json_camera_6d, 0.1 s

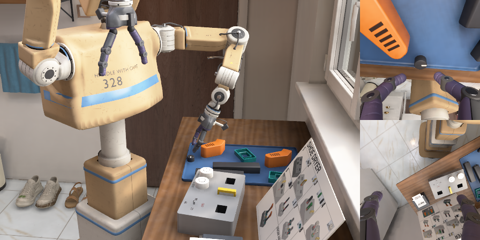R -145 -144 1058, 1 93 38, 64 -29 71, 126, tips 0 -74 146, 0 74 147. L 59 103 1647, -41 85 34, 2 38 -93, 48, tips 0 32 146, 0 -32 146. Base. Camera 1626, -1 -93 -38
{"right": {"position": [-0.145, -0.144, 1.058], "rotation": [-0.768, -0.235, 0.596, 0.641, -0.294, 0.709], "gripper": 0.126, "thumb": [0.000, -0.074, 0.146], "index": [0.000, 0.074, 0.147]}, "left": {"position": [0.059, 0.103, 1.647], "rotation": [0.910, 0.375, 0.175, 0.022, 0.379, -0.925], "gripper": 0.048, "thumb": [0.000, 0.032, 0.146], "index": [0.000, -0.032, 0.146]}, "base": [0.000, 0.000, 0.000]}

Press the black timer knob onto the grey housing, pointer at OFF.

{"right": {"position": [-0.145, -0.144, 1.058], "rotation": [-0.768, -0.234, 0.597, 0.641, -0.295, 0.709], "gripper": 0.126, "thumb": [0.000, -0.074, 0.146], "index": [0.000, 0.074, 0.147]}, "left": {"position": [0.059, 0.105, 1.648], "rotation": [0.910, 0.379, 0.166, 0.014, 0.373, -0.928], "gripper": 0.048, "thumb": [0.000, 0.032, 0.146], "index": [0.000, -0.032, 0.147]}, "base": [0.000, 0.000, 0.000]}
